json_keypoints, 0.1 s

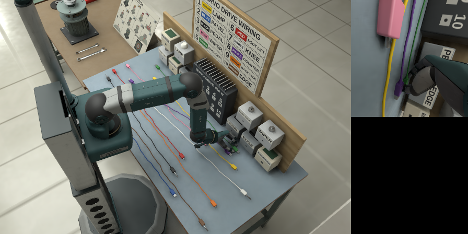R 627 -129 812, 49 -66 -57, 78 62 -5, 14, tips 16 26 125, 15 67 125, 6 44 74. Base. Camera 48 -763 2158, 23 55 -80, 93 -38 0
{"arm": {"points": [568.5, -49.5, 880.7, 613.5, -139.4, 813.0, 640.1, -118.3, 811.2], "thumb": [15.6, 26.4, 124.6], "index": [15.0, 67.2, 125.4], "middle": [6.4, 43.6, 73.9]}, "base": [0.0, 0.0, 0.000]}

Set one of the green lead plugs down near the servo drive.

{"arm": {"points": [568.7, -49.6, 880.2, 615.6, -137.9, 812.4, 638.4, -119.9, 810.8], "thumb": [15.6, 31.4, 124.5], "index": [15.0, 62.2, 125.4], "middle": [6.3, 43.6, 73.4]}, "base": [0.1, 0.0, 0.000]}
